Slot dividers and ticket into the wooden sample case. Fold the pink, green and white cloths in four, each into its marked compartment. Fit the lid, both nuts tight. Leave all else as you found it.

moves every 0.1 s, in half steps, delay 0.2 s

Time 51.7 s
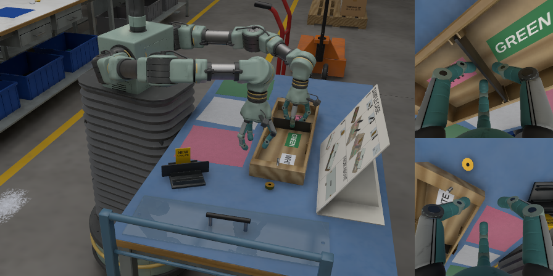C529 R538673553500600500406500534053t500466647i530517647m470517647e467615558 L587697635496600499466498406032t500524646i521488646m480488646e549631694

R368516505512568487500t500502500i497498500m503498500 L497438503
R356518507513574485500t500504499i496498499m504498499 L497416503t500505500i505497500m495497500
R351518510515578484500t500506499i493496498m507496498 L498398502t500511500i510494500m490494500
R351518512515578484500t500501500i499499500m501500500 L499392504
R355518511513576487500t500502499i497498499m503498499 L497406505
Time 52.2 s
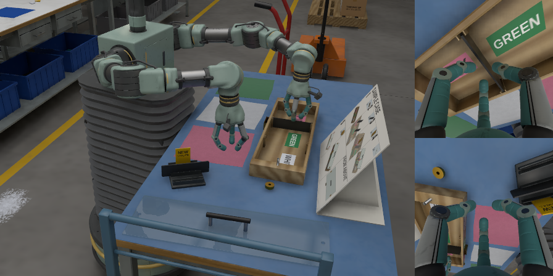C529 R515677554510599505429504571031t500477646i520512646m480512646e434621540 L588686635496600499466498406036t500527646i522487646m478487646e548623693

R363516512513572487500t500497501i502501502m498501502 L497428505
R390512510510558490500t500498501m498501501 L497458505
R420508507508542492500
R456504506505524497500
R480500504
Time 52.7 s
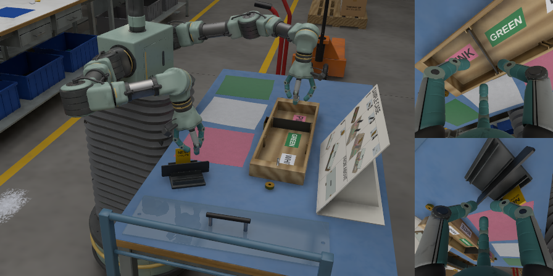C529 R489680555523597505469502595028t500478646i519511646m481511646e407629536 L588670635496600499466498406054t500535646i531482646m470482646e545616691

hold
hold
hold
hold
R496498501
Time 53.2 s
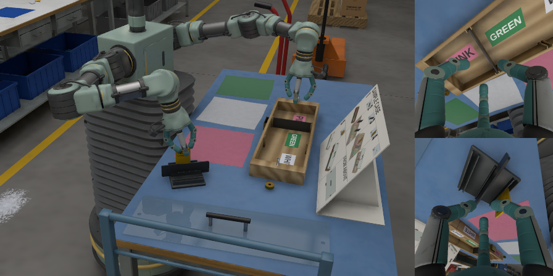C529 R484681556524597505480500598030t500477647i519511647m480511646e401631536 L588670635496600499466498406055t500535646i531482646m470482646e545616690

R494500501
R490502500
R485506499
R485514499
R488522501
R497536503
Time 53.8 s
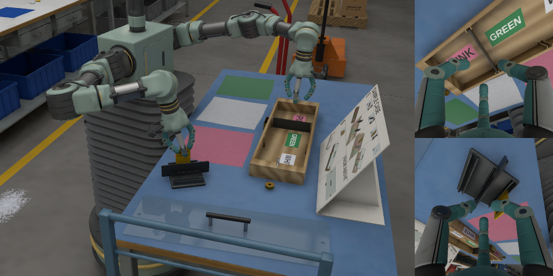C529 R482682555524597505480500598030t500477647i519511647m480511646e399632537 L588670635496600499466498406055t500535646i531482646m470482646e545616690

R505548503500502500500t500501500i499499500
R511554502i499500500m501500500
R513552501t500504500i496498500m503498500
R510540500t500505500m504498500
R508526500t500501500i499499500m501500500
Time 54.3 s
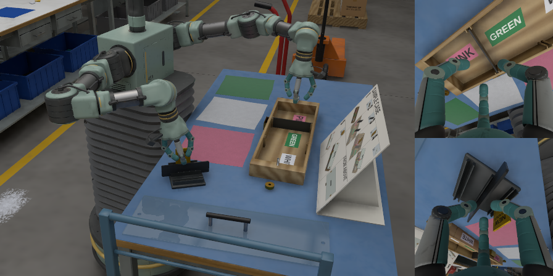C529 R482691555524597505480500598029t500478647i519511647m480511646e399635536 L588670635496600499466498406055t500535646i531482646m470482646e545616690

R504512499t500504498i494497497m505497498
Rt500501500i499499500m502499500
hold
R498498502i502501501
hold
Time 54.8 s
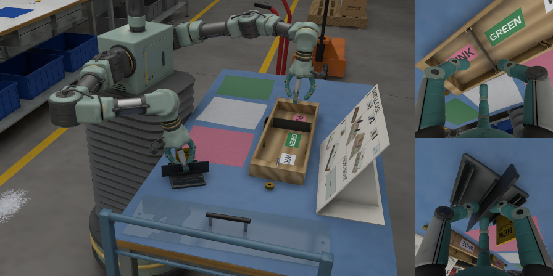C529 R484696554524597505480500598018t500482646i514508645m485509646e400636536 L588670635496600499466498406055t500535646i531482646m470482646e545616690

hold
Rt500505500i496498500m504498500
hold
Rt500505500m504498500
Rt500505500i496497500m504497500
Rt500505500i496497500m504497500
Rt500505500i496497500m504497500
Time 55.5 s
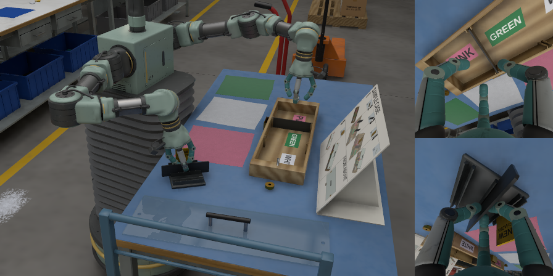C529 R484696554524597505480500598012t500487647i512507647m488507646e400636536 L588670635496600499466498406055t500535646i531482646m470482646e545616690

Rt500500499i495497500m500500499
Rt500503499i498498499m502498499
Rt500510495i490494494m510493494
Rt500517491i483490487m518489488
Rt500521488i478486483m522486484
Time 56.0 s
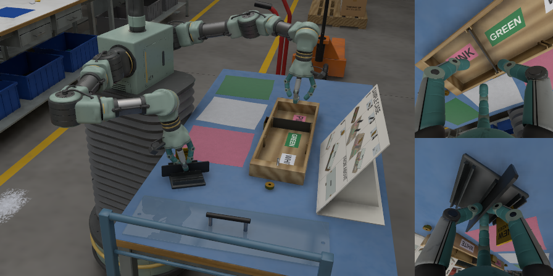C529 R484696554524597505480500598007t500488647i509506648m490506647e400636536 L588670635496600499466498406055t500535646i531482646m470482646e545616690

Ri481486485m519487485
R499496504i482486486
Rt500519489m518487486
Ri483486486
hold
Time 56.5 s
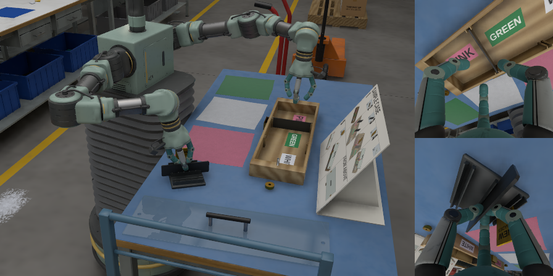C529 R484696554524597505480500598000t500491647i505505645m494505645e400636536 L588670635496600499466498406055t500535646i531482646m470482646e545616690

hold
R498484502
R501468504
R512448508e520474500
R528436516500504500500i484485486m517486486
R560442532498510500500
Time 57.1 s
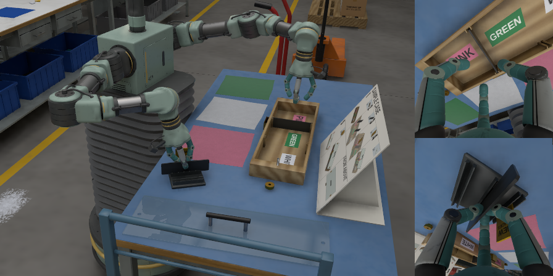C529 R484693554524597505481500598000t500491647i505505645m494505645e400636536 L588670635496600499466498406055t500535646i531482646m470482646e545616690

R590456546500516500500
R620474560500520500500i481487485m519487485
R635486566500522500500
R643492573500522500500
R643494573500524500500
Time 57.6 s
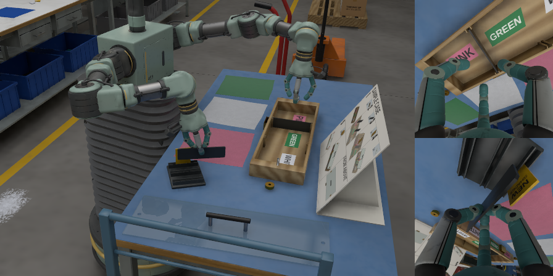C529 R503684563524597502491500600000t500491647i505505645m494505645e422629537 L588670635496600499466498406055t500535646i531482646m470482646e545616690

R643494575500524498500
R643494573500524498500
R645494572500524498500
R645492572500524498500e647490590
R645494572500524498500
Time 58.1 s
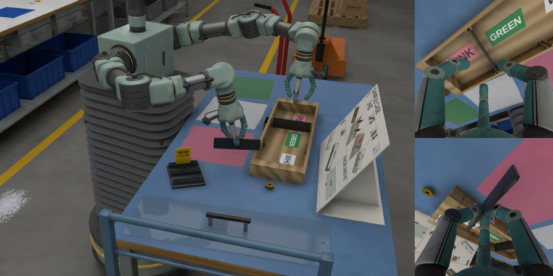C529 R533684577524597498508500600000t500491647i505505645m494505645e455627547 L588670635496600499466498406055t500535646i531482646m470482646e545616690

R643494573498524498500
R638492570498524498500
R629494566500522498500
R604494553500518498500
R574496539500512498500
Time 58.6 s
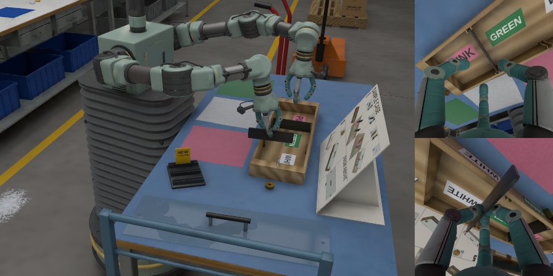C529 R563683592523597494525500597000t500491647i505505645m494505645e483626570 L588670635496600499466498406055t500535646i531482646m470482646e545616690

R539496520
hold
hold
hold
hold
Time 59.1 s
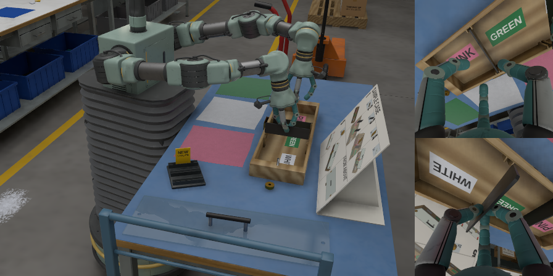C529 R573683597523597492530500595000t500491647i505505645m494505645e491626582 L588670635496600499466498406055t500535646i531482646m470482646e545616691

hold
hold
hold
hold
R496498499
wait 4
R496500501498502500500
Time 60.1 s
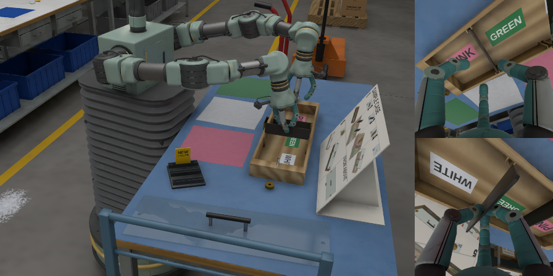C529 R573683596523597492530500595000t500491647i505505645m494505645e491627582 L588670635496600499466498406055t500535646i531482646m470482646e545616690

R496502501496502499500
R496506501494502499500
R496510501494500499500
R496512501494500501500
R496512499
R498512498
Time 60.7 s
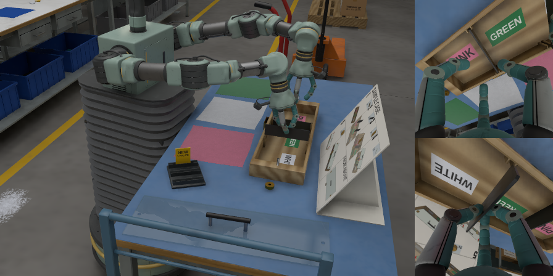C529 R573685596523597489531503595000t500491647i505505645m494505645e491627582 L588670635496600499466498406055t500535646i531482646m470482646e545616690

R498512498
R496512501
R496512501
R496512501
R496512501
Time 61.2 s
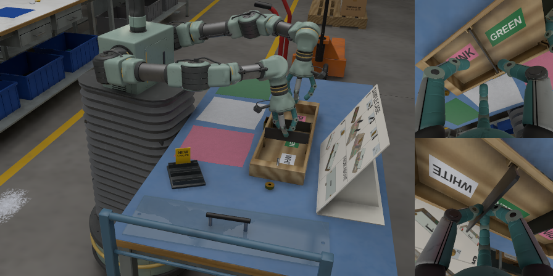C529 R573688596523597488531505595000t500491647i505505645m494505645e491628582 L588670635496600499466498406055t500535646i531482646m470482646e545616690

R496512501
R496512501
R496512501
R496512501
R498512500
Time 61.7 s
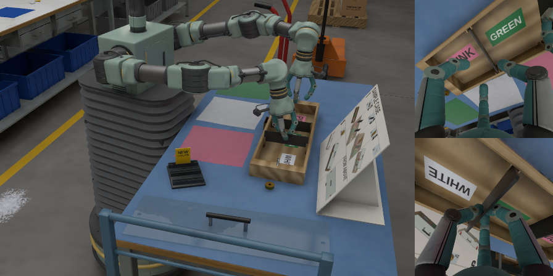C529 R573691596523597488531505595000t500491647i505505645m494505645e491630582 L588670635496600499466498406055t500535646i531482646m470482646e545616690

R498512500
R498512500
R496512501
R496512501
R496510501
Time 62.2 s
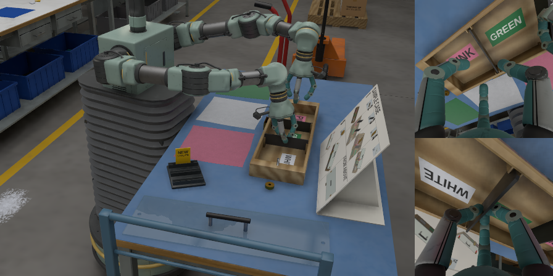C529 R573694596523597488531505595000t500491647i505505645m494505645e492632582 L588670635496600499466498406055t500535646i531482646m470482646e545616690

R496510501
R496508501
R496508501
hold
hold
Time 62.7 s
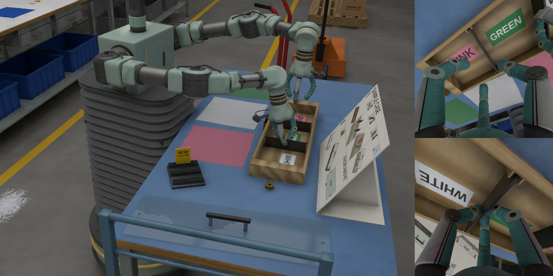C529 R573697596523597488531505595000t500491647i505505645m494505645e492634582 L588670635496600499466498406055t500535646i531482646m470482646e545616690

R496500501t500516491i484487488m517488488
Rt500507497i493494496m507495496
R496498501t500499500i501500500m499500500
Rt500498500i502501500m498501500
Rt500497500i503501500m498501500
Rt500497500i503502500m497502500
Rt500489499i511505500m490505500
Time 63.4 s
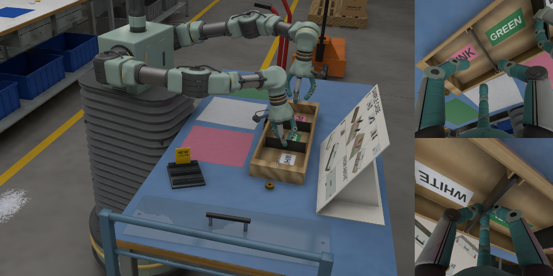C529 R573697596523597488531505595004t500489647i507506646m493506646e492634582 L588670635496600499466498406055t500535646i531482646m470482646e545616690

Rt500488499i513506500m487506500
Rt500491500i511504501m490504501
Rt500496500i506502501m494502501
hold
hold
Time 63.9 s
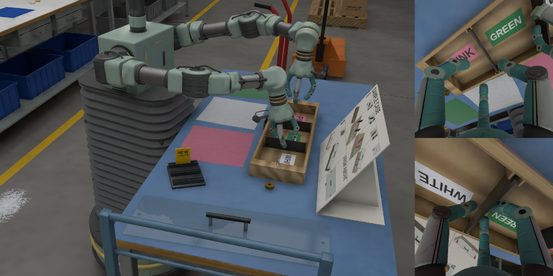C529 R573697596523597488531505595030t500476647i519512646m481512646e492634582 L588670635496600499466498406055t500535646i531482646m470482646e545616690

R496492501
R494482501
R491466504
R482452502
R467438499498498500500
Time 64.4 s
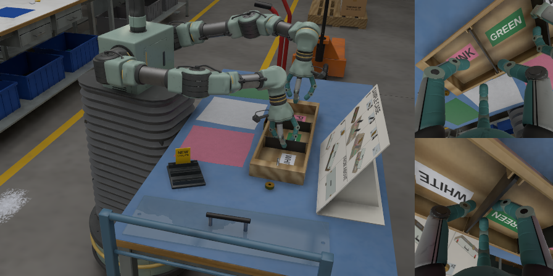C529 R572696596523597488531505595032t500476646i520512646m480512646e491634582 L588670635496600499466498406055t500535646i531482646m470482646e545616690

R443438490499492504500t500502499i497498499m502499499
R413446478501486506500t500506498i493496497m507496497
R386462466502482510500t500502499i498498499m502499499
R367476456505480511500t500504499i495497498m506497498
R356484452503478514500t500497501i504502502m496502502
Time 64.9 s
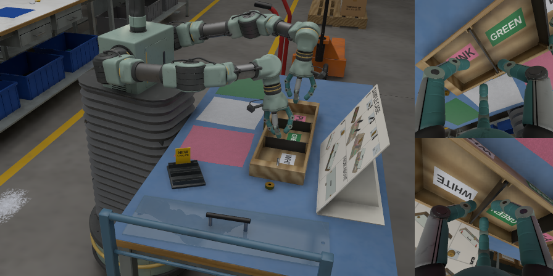C529 R565686595522597488527506596027t500478646i518511646m482511645e486626575 L588670635496600499466498406055t500535646i531482646m470482646e545616690

R352488451503476514500
R352488453503476514500
R353488455503476514500t500499501
R353488455503476514500
R353486455503476514500
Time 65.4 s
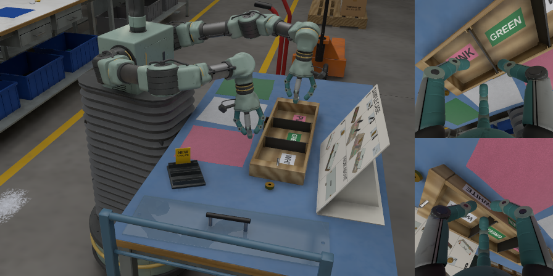C529 R536682586516598493512505599029t500477646i519511646m481511646e465621555 L588670635496600499466498406055t500535646i531482646m470482646e545616690

R354486452503476514500
R354486452503476514500
R357488454503478514500
R361488457503478514500
R380490465503480512500
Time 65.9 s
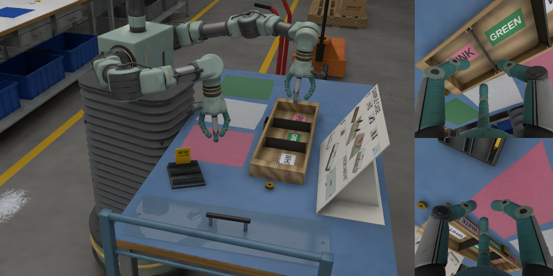C529 R506680576508600497494503600030t500477647i520511647m480511646e440620542 L588670635496600499466498406055t500535646i531482646m470482646e545616690

R408492473502484510500
R441494484
R470494492
hold
hold
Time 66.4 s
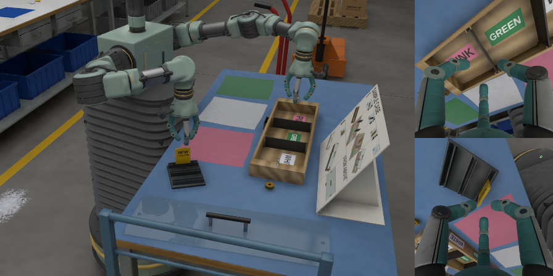C529 R483678568501600500481501598030t500477647i520511647m480511646e419621538 L588670635496600499466498406055t500535646i531482646m470482646e545616690

hold
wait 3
R501496504
hold
hold
hold
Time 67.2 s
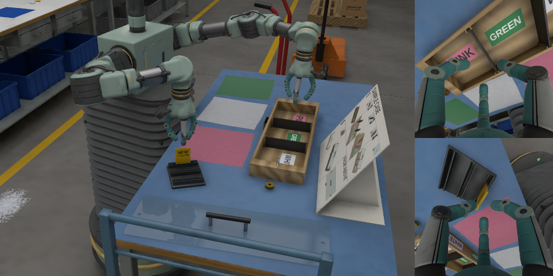C529 R481678568501600500481500598030t500477647i520511647m480511646e417621538 L588670635496600499466498406055t500535646i531482646m470482646e545616690

R501504504
R501512504t500501500i499500500
R501524504500500502500m501500500
R500534502t500504500i496498500m503498500
R500540500t500504500m504498500
R500538498t500501500i499499500m501500500
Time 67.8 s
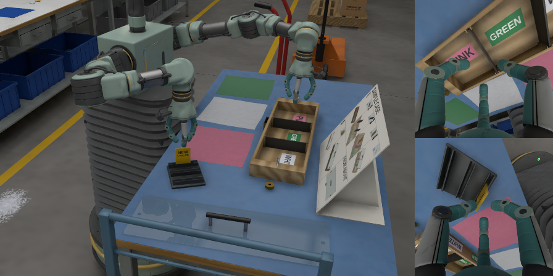C529 R482682568500600500481500598028t500478647i519511647m481511646e418622537 L588670635496600499466498406055t500535646i531482646m470482646e545616690

R500530498t500507497i491495496m509495496
R500520498t500501500i499499500m501499500
R500510500t500506498i493496497m507496497
Rt500509496i489493494m511493494
Rt500498501i503501501m498501501
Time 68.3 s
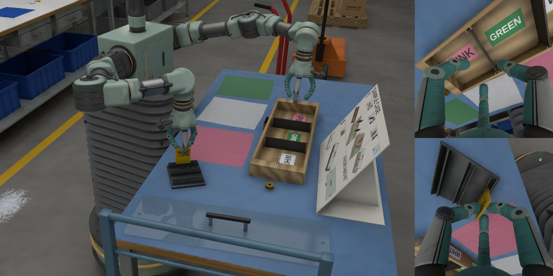C529 R482688567500600500481500598016t500484646i513508645m486508645e419625537 L588670635496600499466498406055t500535646i531482646m470482646e545616690

Ri506503503m495503503
Rt500493503i509505505m491505505
Rt500497501i505503502m496502502
Ri501501500
Rt500506500i495497500m504497500
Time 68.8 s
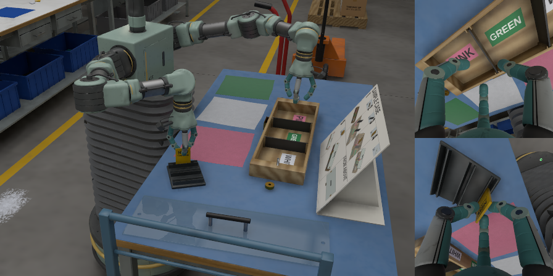C529 R482688567500600500481500598021t500481647i516509647m484509647e419626537 L588670635496600499466498406055t500535646i531482646m470482646e545616690

Rt500505500i495497500
Rt500505500m504497500
Rt500506500i495497500m505497500
Ri495497500m505498500
Rt500503500i495497500m505498500
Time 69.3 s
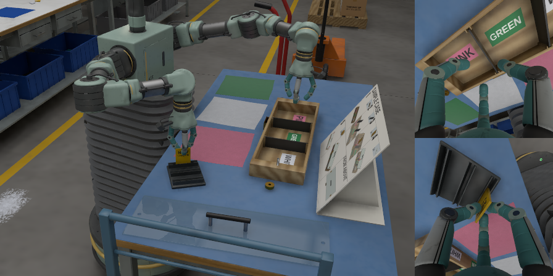C529 R482688567500600500481500598011t500487647i512507647m488507647e419626537 L588670635496600499466498406055t500535646i531482646m470482646e545616690

Rt500499499i494496499m500500499
Rt500506497i494496496m505496497
Rt500513494i487492491m513491492
Rt500520489i482488485m520487486
Rt500520488i480486484m521486484
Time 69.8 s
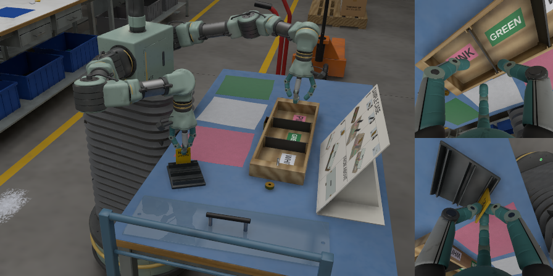C529 R482688567500600500481500598003t500489647i506505647m493505646e419626537 L588670635496600499466498406055t500535646i531482646m470482646e545616690

Rm519486485
Rt500519489i481486485
hold
Ri482486485
hold
R498494502 L497498507
R498484502 L500498520
R501470504 L505496542
R509450512500498500500i482485485m517485486 L511492576
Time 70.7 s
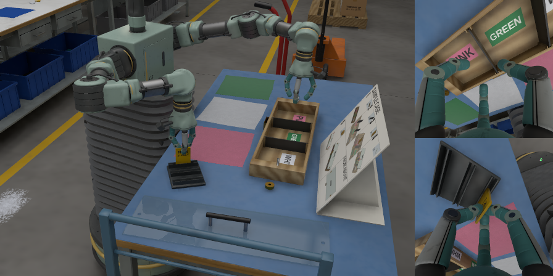C529 R482688567500600500481500598000t500491646i505505646m494505646e419626537 L588670635496600499466498406055t500535646i531482646m470482646e545616690

R520438524500492500500 L516488609500500498500
R545442547500482500500e563454517 L519488633
R569456571500472500500e598458526 L522488645502500498500
R594474590498464500500 L523488649502500498500
R606486601500460500500i483484485 L523488649
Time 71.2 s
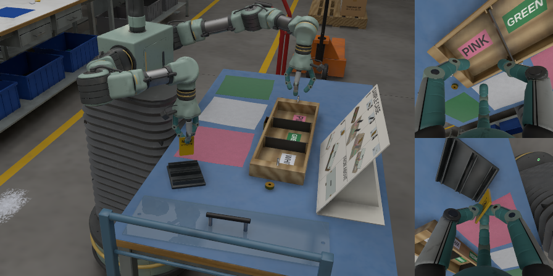C529 R486679571500600500475500597000t500490646i505504646m494505646e422621538 L591668653497600499466498406055t500535646i531482646m470482646e549613707

R612492608500456500500 L523488649
R615494612500456498500 L523486649502500498500
R613496612500456498500 L522486645
R613496612500456498500 L520488635
R612496610502456500500 L514488608
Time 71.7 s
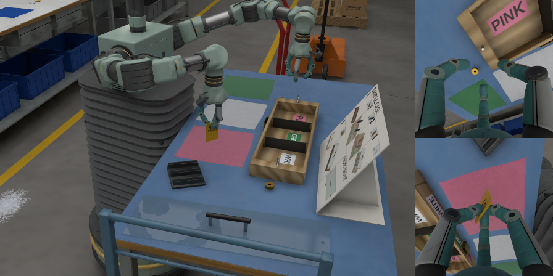C529 R509676592499600499448500585000t500490647i506504646m494504646e450615548 L597666683499600500466499406055t500535646i531482646m470482646e549611733

R612496608502454500500m516484486 L509492578
R612494608502456500500 L504492544502500498500
R612494608500456498500i484484486
R612494608500456498500
R612496606500456498500 L498496498500500500500
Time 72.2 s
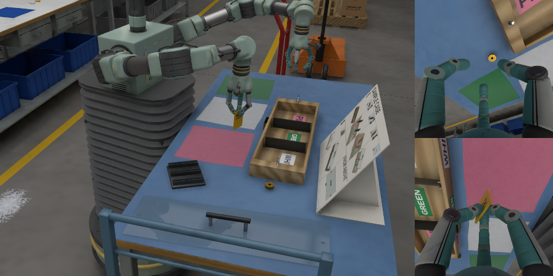C529 R533676615499600500424499564000t500490647i505504646m494504646e477613568 L600665702500600500466500406055t500535646i531482646m470482646e546611748

R607496605502456498500
R602496598502460498500
R581494578500466498500
R558494557500476498500
R529494530
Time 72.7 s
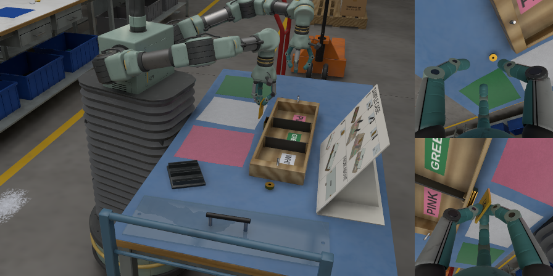C529 R558675639499600500407499536000t500490647i506504646m494504646e497615603 L600665703500600500466500406055t500535646i531482646m470482646e546611748

R511496512t500520488i485484487m515484487
hold
hold
hold
L496498501
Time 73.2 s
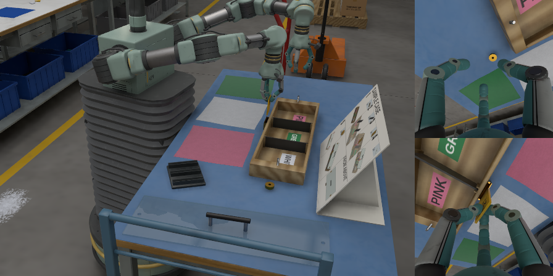C529 R562675643499600500405500531000t500490647i506504646m494504646e499616611 L600665702500600500466500406055t500535646i531482646m470482646e546610748

hold
hold
R493498497
R493498495i486483487m514484487
hold
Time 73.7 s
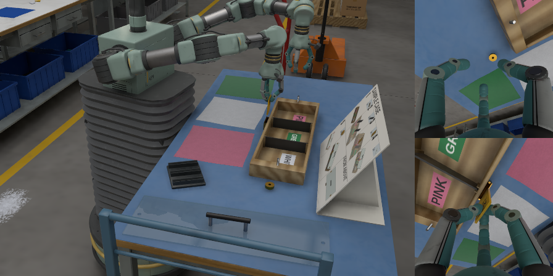C529 R562675643500600500405500531000t500490647i506504646m494504646e499616611 L600665703500600500466500406055t500535646i531482646m470482646e546611748

hold
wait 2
R494500499500500498500
R493504497
R493508497501500496500
R493510497t500521487i487483488m513484488
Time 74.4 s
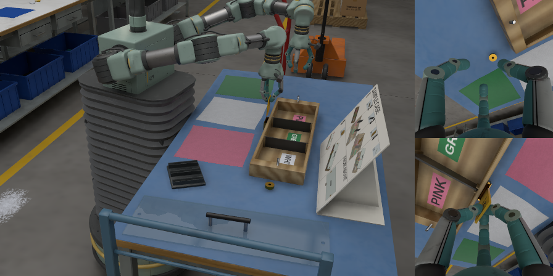C529 R562675642500600500405500531000t500490647i506504646m494504646e499616610 L600665703500600500466500406055t500535646i531482646m470482646e546611748

R494512499
R494512499500500498500
R496512499
R496512499
R496514499
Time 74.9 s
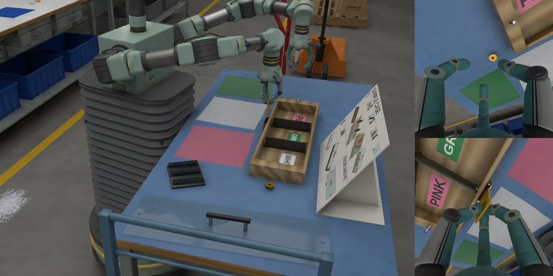C529 R561678642502600500405502531000t500490647i506504646m494504646e498617607 L600665703500600500466500406055t500535646i531482646m470482646e546611748

R496514499
R496512499
R496512499
R496512499
R496514499i488483488m512484489
